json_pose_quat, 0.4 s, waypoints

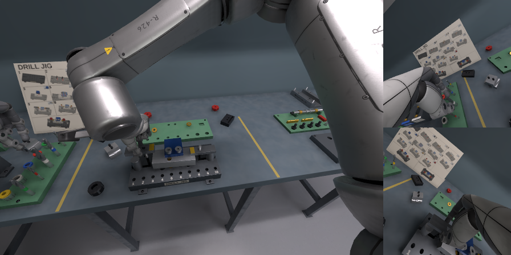R 449 98 129, 0 -1 -100, 100 0 0, 12, tips 15 31 134, 16 70 135, 7 48 68, -11 46 60. L 462 380 192, 0 0 -100, -97 -23 0, 6, tips 16 -34 134, 17 -67 135, 7 -47 80, -11 -43 71. Base. Head -9 41. Camera 137 -10 464, 74 -12 -66, -16 -99 0
{"right": {"position": [0.449, 0.098, 0.129], "rotation": [0.004, 0.706, 0.708, -0.004], "gripper": 0.012, "thumb": [0.015, 0.031, 0.134], "index": [0.016, 0.070, 0.135], "middle": [0.007, 0.048, 0.068], "ring": [-0.011, 0.046, 0.060]}, "left": {"position": [0.462, 0.380, 0.192], "rotation": [0.001, -0.784, 0.621, -0.001], "gripper": 0.006, "thumb": [0.016, -0.034, 0.134], "index": [0.017, -0.067, 0.135], "middle": [0.007, -0.047, 0.080], "ring": [-0.011, -0.043, 0.071]}, "base": [0.000, 0.000, 0.000], "head": [-0.157, 0.716]}

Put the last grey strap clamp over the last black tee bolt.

{"right": {"position": [0.449, 0.097, 0.128], "gripper": 0.000, "thumb": [0.016, 0.050, 0.128], "index": [0.019, 0.051, 0.129]}, "left": {"index": [0.016, -0.067, 0.135]}, "base": [0.001, 0.000, 0.000], "head": [-0.154, 0.715]}
